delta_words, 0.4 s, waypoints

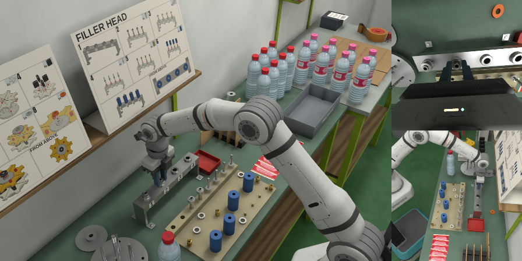R -130 963 930, 0 100 0, 59 0 80, 24. Base. Camera 1084, -1 63 78, 100 1 0

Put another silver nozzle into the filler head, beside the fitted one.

R right 0 tipaway 0 open 15 B501500500
